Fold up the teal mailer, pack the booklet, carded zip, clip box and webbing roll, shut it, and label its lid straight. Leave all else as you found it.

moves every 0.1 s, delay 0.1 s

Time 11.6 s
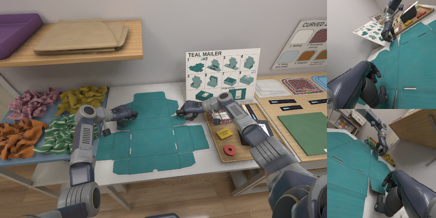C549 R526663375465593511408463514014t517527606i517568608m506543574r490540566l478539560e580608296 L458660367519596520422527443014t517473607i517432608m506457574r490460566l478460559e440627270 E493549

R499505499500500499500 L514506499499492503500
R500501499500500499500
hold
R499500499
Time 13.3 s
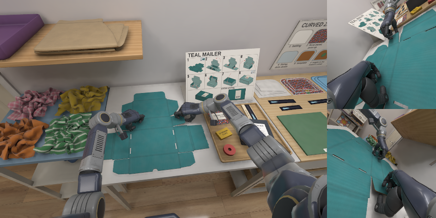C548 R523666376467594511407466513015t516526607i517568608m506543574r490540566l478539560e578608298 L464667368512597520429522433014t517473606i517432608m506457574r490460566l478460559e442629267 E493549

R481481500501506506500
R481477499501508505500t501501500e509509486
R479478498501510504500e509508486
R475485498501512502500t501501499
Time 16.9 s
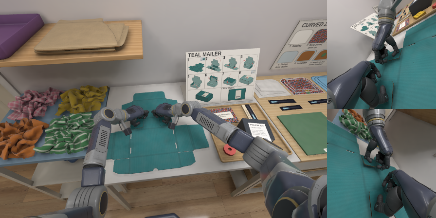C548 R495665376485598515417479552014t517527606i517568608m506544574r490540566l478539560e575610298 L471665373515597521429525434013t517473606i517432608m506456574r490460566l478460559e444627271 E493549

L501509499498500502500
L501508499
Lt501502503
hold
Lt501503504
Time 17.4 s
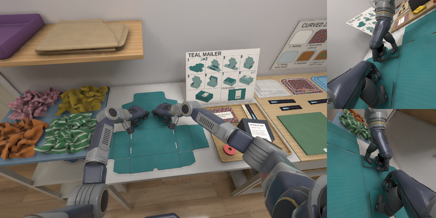C548 R495665376485598516417479552014t517527606i517568608m506544574r490540566l478539560e575610299 L471666373511598518429521433012t517471604i517432608m506456574r490460566l478460559e445626273 E493549

hold
R502507499500498500500 L500505499500501499500t501504505
R505493499501493502500t499494503 L497492497501507498500t501504505
R510479499502488503500 L493477496502512498500t501505505
R517473499501485501500 L484472495501514499500
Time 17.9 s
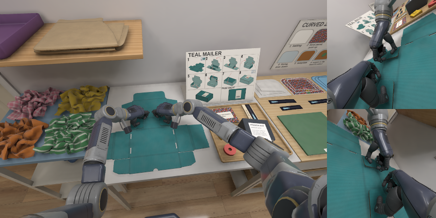C549 R497663375483597515414478546018t516523609i517568608m506544574r490540566l478539560e576610297 L470663372514597518424522438015t518474608i517432608m506456574r490460566l478460559e444626272 E493549

R522478497500484498500t500501499 L478479492499515502500
R521488498499485496500t501504498 L478489493498515504500t499499498
R518497499498486494500t501505498 L481496495497515505500t499497497
R517501499498486493500 L483500496497514506500
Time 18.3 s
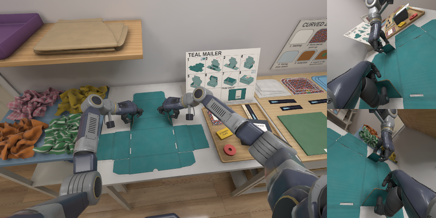C549 R505656374484598510405482525017t516524607i517568608m506543574r490540566l478539560e579605299 L461656369514598513412518457017t518476608i517432608m506456574r490460566l478460559e439622279 E493549

R516501499498487494500 L484503496497513506500m500500501
R509501499499492496500 L490503496498508504500
hold
L500503497499500500500m500500503
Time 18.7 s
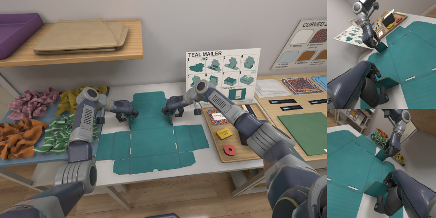C549 R511656374490599507401489510015t517526607i517568608m506544574r490540566l478539560e578601303 L456655368508599509405511470014t517474607i517432608m506456572r490460566l478460559e436617285 E493549

Ri500499499
Rt500502500 L501504498t501497500i501505500
R501502499500499499500t501503500 L501504499499501500500t501495500m500500502
Rt501504500 L500504498499502501500i501505500
R500503499499498499500 L500505498t500497500i501505500
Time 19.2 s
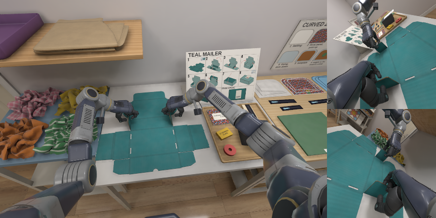C549 R511656374490599507401490509013t517528607i517568608m506544574r490540566l478539560e577600304 L456655368509599508405511471010t518471607i518436608m506457573r490460566l478460559e435616285 E493549

R500503499499497498500 L500505499499501501500i500505500m500500502
R501504499500498498500t500501500 L500505499499502501500t499498500i500505500
R501504499500498498500t500501500 L500505498499502501500t500497500i501505500
R501504500500498498500t500502500 L500505498499502502500t500497500i501505500
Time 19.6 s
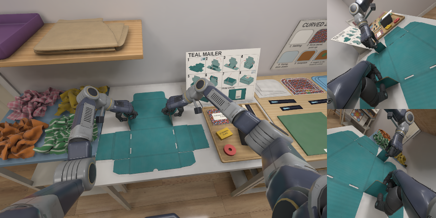C549 R511656374491599506401491506010t518531607i517569608m506544574r490540566l478539560e576600305 L456655369507599508404509474004t518468607i518442608m507457572r490460566l478460559e435615287 E493549

R501505500500498499500t500498499 Lt500497500i500505500
Rt500500499i501496499m500500499r500500499l501500499 Lt500497499i500504499
R501504499499500499500t500503498i501493498m500500497r500500497l501500497 L501506499t500497499
Rt500506497i501492497m500500497 Lt500497500i500501500
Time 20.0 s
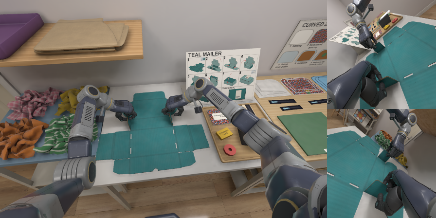C549 R511656375492599506400492502010t518531606i517568608m506544573r490540566l479539560e575599306 L455656369506600507403507476000t518464607i519447608m507457572r490460566l478460559e435615287 E493549

R502504499m500500497r500500497l501500497 Lt500500499i500502499
R504504499t501504499i501494498m500500497r500500497l501500497 L503505499t501498498i501504498m500499501r500500498l501500499
R506504499m500500497r500500497 L506505499t501495496i502507495m500499498r500500497l501500497
R507504499t501502500i501495499m500500497r500500497l500500498e503497500 L507505499t501493496m500500497r500500497
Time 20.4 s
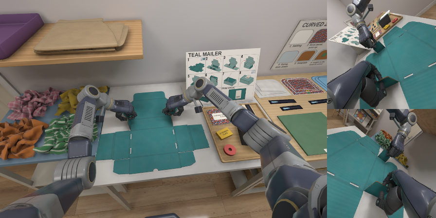C549 R512656375492600506400492502001t518537603i518562606m506543567r491540562l480539556e575599307 L456656369506600507403507476000t518463606i519448608m507457571r490460566l479460559e435615287 E493549

R507503499t500502499i501496499m500501498r500500497l500500498 L507504499t501492497i501506497m500500497r500500497l501500497
Rt500503499i501496499l500500498 Lm500500497r500500497
Rt499503500i500497500m500501499r499501498l500501498 L502503498500500500500i499506497m500500497r500500497l500500498
Rt500503500i500497500 Li498507496m500500497r500500497l500500498
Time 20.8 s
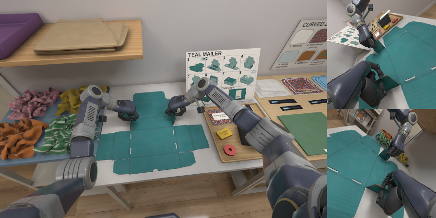C549 R514657375493600505400492503000t519540603i519557605m506544563r491540558l479539553e576598306 L458656369505600507403507476000t518463605i523449608m507456567r490460562l479460556e436615287 E493549

Ri500497500 Lm500499498l500500498
Rt501504499i501496499r500501499l500501499 Lm500499498r500499497l500499498
B497500500
Rt501505498i501495498r500501499l500501499 B488500500
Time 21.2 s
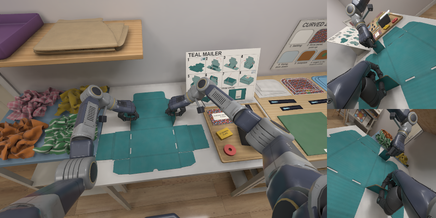C549 R514657375493600505400492503000t518540604i519557606m506545563r490541557l479540552e577598306 L458656369505600507403507476000t518462605i522449608m507455563r491460559l479460553e436615287 E493549

Rt500505498r500502499 Lr499499499l500499499 B473501500
B459501499
Ri500495499 B449501499
Lt502494498r500499499 B446501499
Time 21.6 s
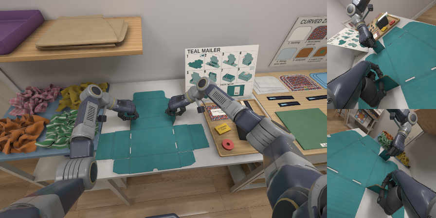C549 R514657373493600505400492503000t518541604i519557606m506545563r490543556l478541551e577598303 L458656367505600507403507476000t517462605i522449608m507455563r490459557l478459552e436615284 E493549

B449501499
Rt501505498i501494497 B458501499
B471501500
B486500500
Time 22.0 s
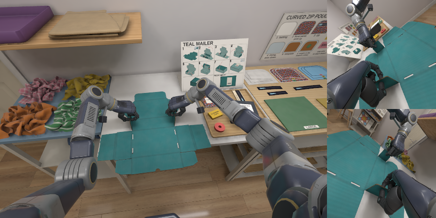C548 R514656375493600505400492503000t517541604i519556607m506545563r490543556l478541551e576598308 L458656369505600507403507476000t518462605i521449608m507455563r490458556l478458551e436615289 E493549

hold
hold
hold
hold
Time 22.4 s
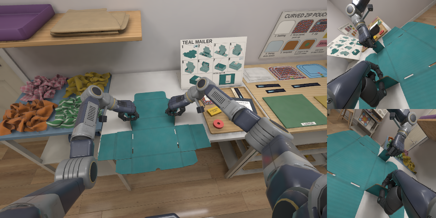C549 R514657375492600505400492503000t517542604i519556607m506545562r490543556l478541551e576598307 L458656369506600507403507476000t518463605i521449607m507455563r490458556l478458551e436615287 E493549

hold
Lt502493497i499507495r500499499l500500499
hold
hold
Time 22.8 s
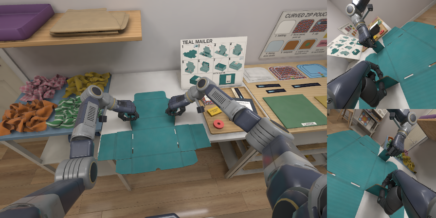C549 R514656375493600505400492503000t517542604i519556607m506545562r490543556l478541551e576598306 L458656369506600507403507476000t518463605i522449607m507455563r490458556l478458551e436615287 E493549

Li498508494
R500499499t502505499 L500499499t502494498
Rt501502500i501497499 Lt501497499i499504498
Rt500499500i500501500 Lt501500500i503500500
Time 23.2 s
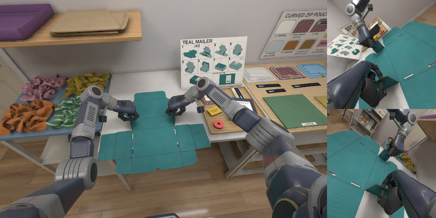C549 R514656375493600505400493503000t517542604i519556607m506545562r490543556l478541551e576598306 L458656369506600507403507476000t518463605i520449607m507455563r490457555l478458551e436615287 E493549

Rt500498500i500502500 Lt501502500i504499500
Rt499496500i499503500 Lt500504501i502497500
Rt500495502i499504500 Lt500505501i501496500
Rt500489501i499509500m500499504r500499502l500499502 Lt499510500i501487500m500501504r500501502l500501501
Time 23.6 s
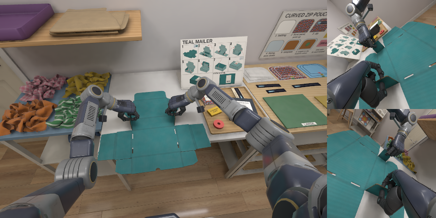C549 R514656375493600505400493503000t517540605i519558607m506545562r490543556l478541551e576598306 L458656369506600507403507476000t519465606i524447608m507455563r490457555l478458551e436615287 E493549

Rt500491500m500498507r500498506l500498505 Lt499508500i498486500m500501506r500502506l501502505
Rt500492500m500499505r500499505l500499504 Lt499504500i496490500m500500506r500501505l501501504
Rm500500509r500499503l501498503 Li495496500m500500506r500501507l501501506
Rt500497501m500501508r500500502l501499504 Lm500500503
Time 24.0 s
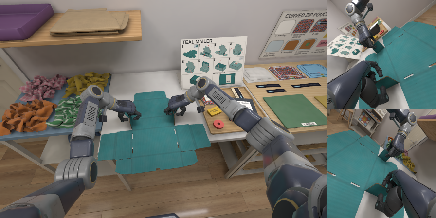C549 R514656375493600505400492503011t517529605i518567607m506543567r490541561l478540555e577598306 L458656369506600507403507476014t518474606i522433608m507456568r490459560l478460554e436615287 E493549

Rm500501508 Li498500500m499500503r500501504l500501504
Rm500501507r500500502 Lt500501500i498500500m499500504l500500502
Rr500500502l500500501 Lm499500505r500500501
R501503500l500500501 L500501499m500500505
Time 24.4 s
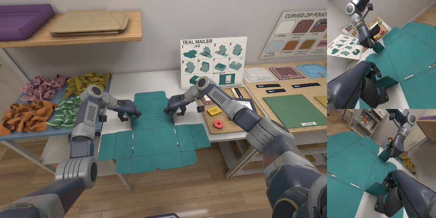C549 R514655375492600506400492503014t517526606i518567607m506544574r490541563l479539558e577598307 L458656369506600507403507476014t518473606i518433608m506456571r490460565l479461559e436615288 E493549

R500491498r500500502 L500489497500500500500m500499506
R499474496 L501473493501500501500
R494469489500498499500m500500499r500499501 L504469481504500502500m500500501
R490478479501497498500r500499501 L507478464507499504500m500500498
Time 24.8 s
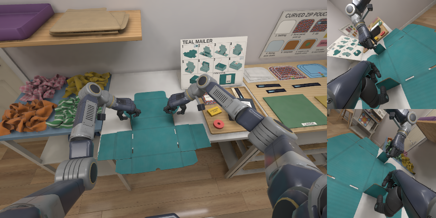C549 R513650374493600505400492503014t517526606i518567607m506544578r490541565l479539559e579596305 L458650367505600508403507476015t518474606i517432608m506456577r490460566l479461559e436615286 E493549

R487485473501496497500m500499498e509496497 L509484453509499505500
R485486471501495497500m500499498 L511485449510499505500m500500498
R484485471501496497500m500500498 L512485448510499505500
R484486471500496497500m500500498 L511485448510499506500
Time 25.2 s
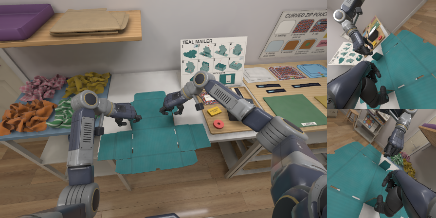C549 R508642364496600507400496497014t517526606i518567607m506543576r490540566l479539559e583595305 L462641350498598522403504475015t518474606i517432608m506456575r490460566l479461559e439627269 E493549

R487488476500496498500 L509487456508500505500
R493493486 L505494476
L502499493500500501500
hold
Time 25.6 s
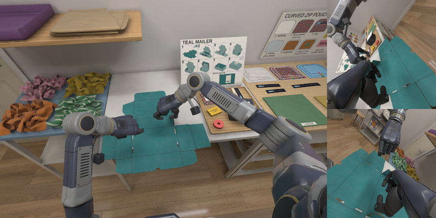C549 R503637355499600507400500492014t517526606i518567607m506543574r490540566l479539559e584594305 L465636333492594533403501474015t518474606i517432608m506456574r490460566l479461559e441633253 E493549

hold
hold
hold
R499498497
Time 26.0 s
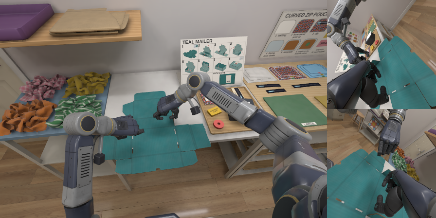C549 R503637355499600507400500492014t517526606i518567607m506543574r490540566l479539559e584594304 L465636333491594533403500474015t518474606i517432608m506456574r490460566l479461559e441633253 E493549

hold
hold
hold
Lt500501503i499497504
Lt500509512i497488514
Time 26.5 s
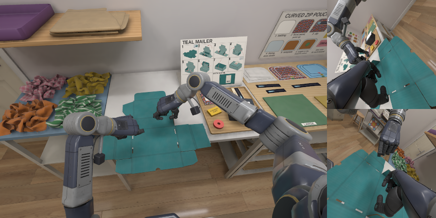C549 R502637354499600507400499492014t517526606i518567607m506543574r490540566l479539559e584594304 L465636333491594533403500474015t518474606i517432608m506456574r490460566l479461559e441633253 E493549

Lt501521517i498473516
Lt500532513i499471510
Lt500527505i501478502
Lt498516500
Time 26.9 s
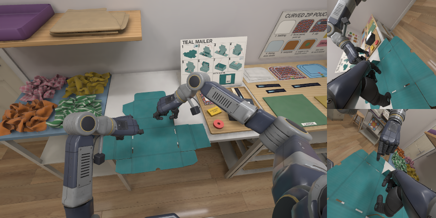C549 R502637354499600507400499492014t517526606i518567607m506543574r490540566l479539559e584594304 L465636333491594533403500474049t518495624i515406625m506456574r490460566l479461559e441633253 E493549

Lt497506499i500495499
Lt498503499
Li500499500
Ri499500501
Rt501497505i499505507
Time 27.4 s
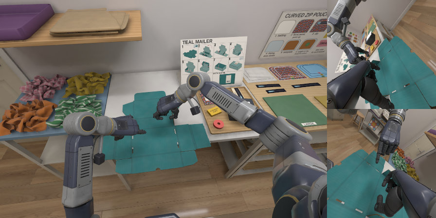C549 R502637354499600507400499492014t517526606i518567607m506543574r490540566l479539559e584594304 L465636333491594533403500474072t516512623i515394623m506456574r490460566l479461559e441633253 E493549

Rt501486515i498517516
Rt502473517i498530515
Rt500468511i499528508
Rt497476502
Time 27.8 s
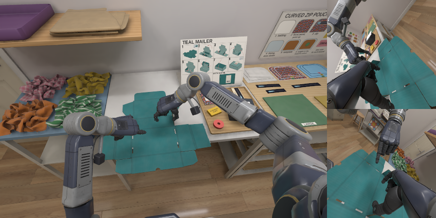C549 R502637354499600507400499492047t519506623i515593625m506543574r490540566l479539559e584594304 L465636333491594533403500474072t516512623i515394624m506456574r490460566l479461559e441633253 E493549

Ri501508499
hold
hold
hold
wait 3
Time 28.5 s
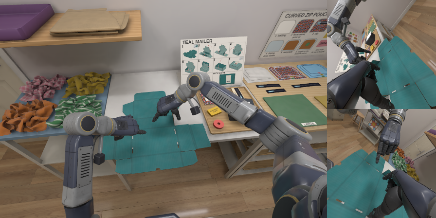C549 R502637354499600507400499492070t515488623i516604624m506543574r490540566l479539559e584594304 L465636333491594533403500474072t516512623i515394624m506456574r490460566l479461559e441633253 E493549

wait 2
R499506499t500506502i500498501 L504503491503501500500t499494502i500502501
R497513499t500516501i500489501e497503500 L508507482505501501500t500484502i500511502
R497516498500500499500i500488501e496503500 L510508478506501502500t500484501
R497515498t500510500i500488500e495505500 L510507478506501502500i500513501
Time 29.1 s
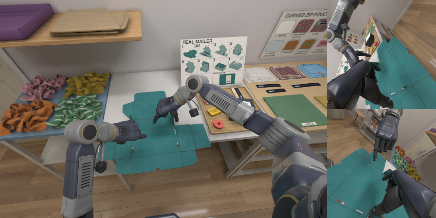C549 R502641354499600507400500492055t515499625i516596626m506543574r490540566l479539559e584595304 L467638328490592537403500475058t515502625i515402626m506456574r490460566l479461559e442634247 E493549

R497516499t499505500i499494500e495506499 L510507478506501501500t500492499i500511500
R496516500t500505500i500494500m500500499r500500499 L510508479506501501500t500487500i500510500
R496515499t500503500i500498500m500501500r499500500 L510508479506501501500t500486500i500510500
R497515498t500502500i500498500 L510507479505501501500t500488500i500510500
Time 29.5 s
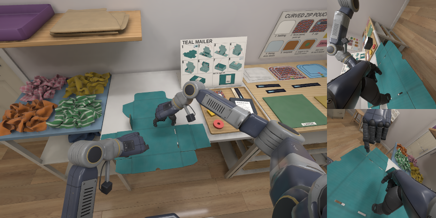C549 R500649354500600507400500492042t515507625i515586626m506543574r490540566l479539559e582597304 L472642319489588546403500476037t515487624i515415626m506456574r490460566l479461559e444635231 E493549

R497515499t500508500i500492500m500500498r500500498l500501499 L510507479505501502500t500491500i500511500
R497516499t500501500i500499500m500499500r501500500l500501500 L510508479506501502500t500492500i500512500
R497516499t500506500i500493500m500500499r500500499l500500499 L509508479506501501500t500491500i500513500
R496515499t500497500i500503500m500500501r500500501l501500501 L509507479506501501500
